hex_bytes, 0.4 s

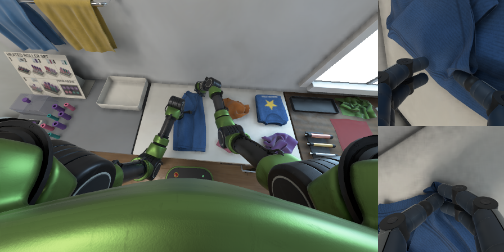R 86 794 629, 2 95 31, 89 12 -44, 0, tips 0 -5 145, 12 5 148, -12 5 145. L -61 786 480, 3 75 66, -4 66 -75, 31, tips 0 24 145, 12 -23 146, -12 -23 147. Base. Head 3 66. Camera 1600, 0 91 41, 100 0 0

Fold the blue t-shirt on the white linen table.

800800800800800800FFF800800800800800800800800800801834810800800800DF580079B8018008607FD800876801800800800800800
